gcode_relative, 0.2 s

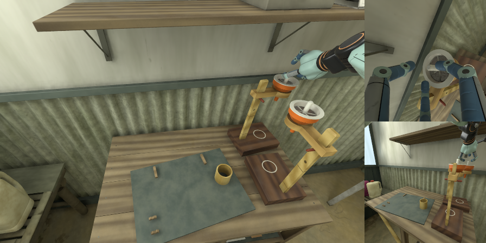R 774 -18 435, 78 22 -58, -57 -12 -81, 46, tips 0 -31 147, 27 15 146, -27 15 146. Base. Head 16 43. Camera 52 233 738, 70 20 -68, 28 -96 0

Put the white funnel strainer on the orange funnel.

G91 G1 X-26.9 Y-8.3 Z29.1 A0.0 B0.0 C0.0 S46.3
